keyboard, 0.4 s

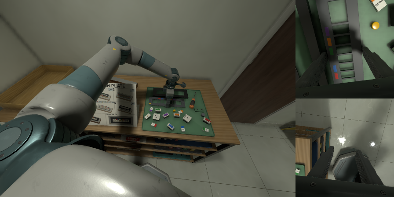R 603 426 7, 0 100 0, -12 0 -99, 55. L 152 646 511, 0 100 0, -9 0 -100, 89. Base. Head 27 50. Camera 669, 0 77 64, 100 0 0

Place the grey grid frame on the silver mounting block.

L> w1 x40
